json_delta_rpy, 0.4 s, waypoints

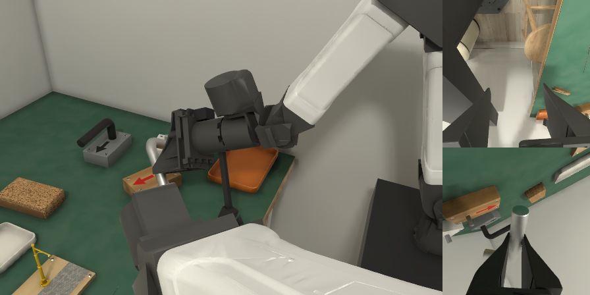R 525 -229 113, 90 4 -42, 21 83 52, 18. L 285 49 111, -5 -51 -86, 99 5 -9, 75. Camera 207 265 557, 32 -77 -56, -91 -40 4

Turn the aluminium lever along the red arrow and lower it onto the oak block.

{"right": {"position": {"x": 29.8, "y": -14.3, "z": 10.6}, "rotation": {"roll": 15.8, "pitch": -8.5, "yaw": -19.3}, "grip": 0.11}, "left": {"position": {"x": 0.0, "y": 0.1, "z": 0.0}}}
